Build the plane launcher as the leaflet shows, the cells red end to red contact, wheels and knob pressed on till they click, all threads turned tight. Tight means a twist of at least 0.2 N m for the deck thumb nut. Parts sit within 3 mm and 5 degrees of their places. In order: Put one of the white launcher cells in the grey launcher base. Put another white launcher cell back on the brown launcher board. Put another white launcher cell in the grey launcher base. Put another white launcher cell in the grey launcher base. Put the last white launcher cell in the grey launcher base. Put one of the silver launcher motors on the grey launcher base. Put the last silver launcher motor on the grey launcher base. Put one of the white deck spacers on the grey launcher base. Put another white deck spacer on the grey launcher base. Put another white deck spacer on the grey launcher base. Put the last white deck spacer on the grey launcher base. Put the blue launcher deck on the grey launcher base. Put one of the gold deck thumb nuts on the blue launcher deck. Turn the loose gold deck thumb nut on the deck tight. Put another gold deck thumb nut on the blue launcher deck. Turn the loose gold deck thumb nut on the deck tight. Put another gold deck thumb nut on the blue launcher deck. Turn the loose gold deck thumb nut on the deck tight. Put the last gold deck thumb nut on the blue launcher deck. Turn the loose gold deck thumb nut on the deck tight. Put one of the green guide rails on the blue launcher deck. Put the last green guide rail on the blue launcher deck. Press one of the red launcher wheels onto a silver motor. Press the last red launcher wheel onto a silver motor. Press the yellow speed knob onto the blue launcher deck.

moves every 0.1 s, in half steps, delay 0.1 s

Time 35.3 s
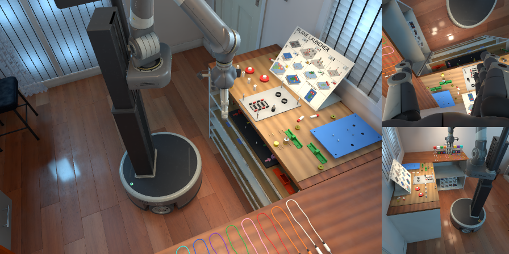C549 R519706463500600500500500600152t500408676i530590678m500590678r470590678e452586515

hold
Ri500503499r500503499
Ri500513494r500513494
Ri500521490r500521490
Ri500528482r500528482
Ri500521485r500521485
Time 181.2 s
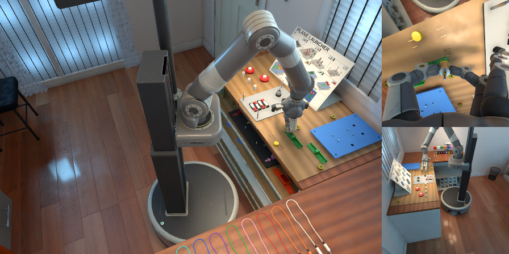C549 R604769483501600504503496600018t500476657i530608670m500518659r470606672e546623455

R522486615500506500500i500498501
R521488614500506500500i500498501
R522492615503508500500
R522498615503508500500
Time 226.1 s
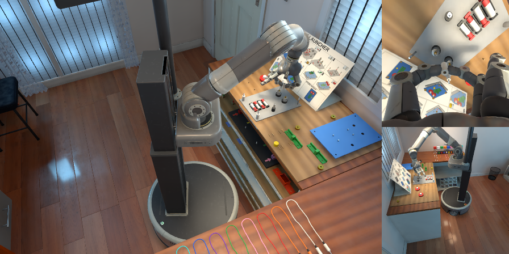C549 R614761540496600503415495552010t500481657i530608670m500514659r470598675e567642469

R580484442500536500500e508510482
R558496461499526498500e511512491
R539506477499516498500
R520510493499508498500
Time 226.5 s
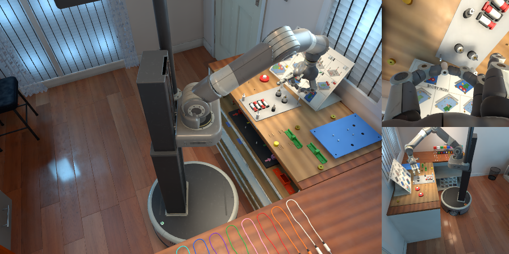C549 R630758529497600504430495571010t500481657i530608670m500514659r470598675e569644465

R508510501
R501508504
R501506502
R501504502
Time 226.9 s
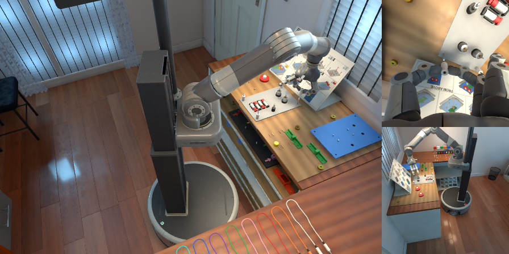C549 R632760529497600504432495573010t500481657i530608670m500514659r470598675e570646465

R501504502
hold
R500502500
hold
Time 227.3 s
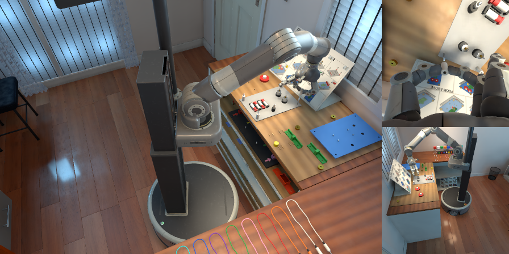C549 R632761529497600504432495573010t500481657i530608670m500514659r470598675e571647466

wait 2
R498514501501500502500
R498528501
R500532500501498502500
R500526500
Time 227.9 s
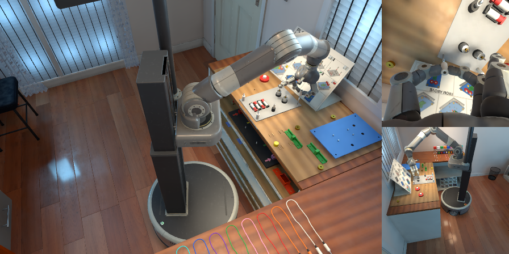C549 R632765529497600504432494573010t500481657i530608670m500514659r470598675e572648466

R500520500
R500514500
hold
hold
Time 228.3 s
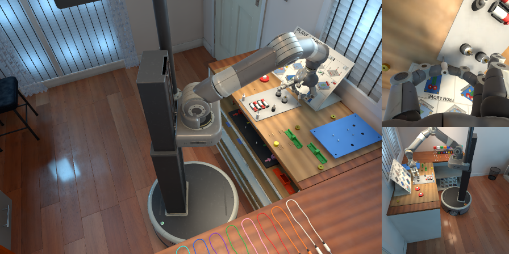C549 R632769530496600505431494572010t500481657i530608670m500514659r470598675e574651466

hold
R500522500
R500542500
R500548500
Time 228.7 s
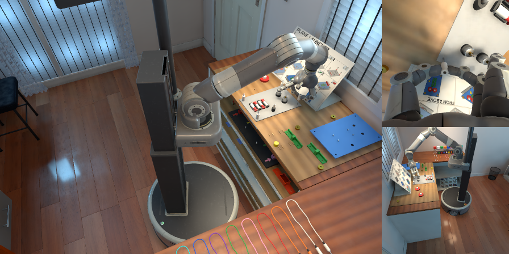C549 R632773529496600505431494572010t500481657i530608670m500514659r470598675e574652466

R498540501
R500528500
R500516500
R500506500
